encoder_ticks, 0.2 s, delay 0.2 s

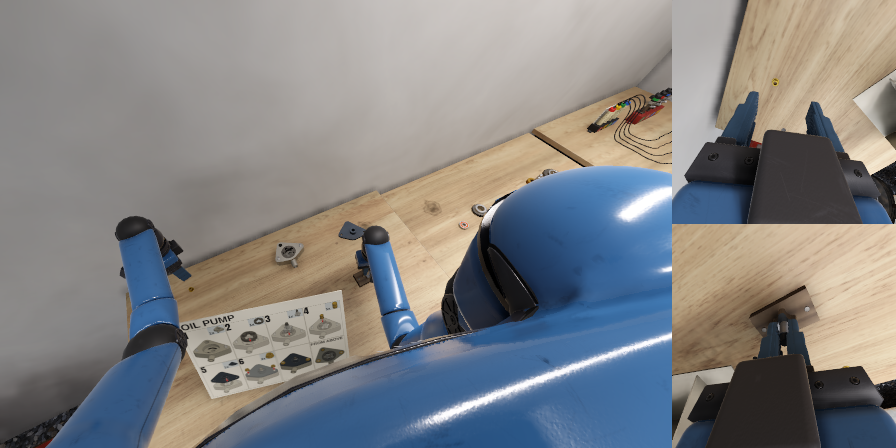R joints 19 -5 99 0 -94 -1, 387 -321 57, 1 0 -100, -31 -95 0, 12. L joints 3 35 61 0 -96 -76, 640 246 158, 0 0 -100, -96 -29 0, 62. Torso joints 845. Base. Head -28 55. Camera 94 -34 910, 51 -27 -82, -47 -88 0
2262,1987,3180,2047,981,2039,12,2082,2449,2741,2047,957,1178,62,845,0,0,2048,1730,2673

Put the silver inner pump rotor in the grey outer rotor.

2262,1987,3208,2047,953,2039,0,2083,2449,2742,2047,956,1178,62,845,0,0,2048,1731,2673
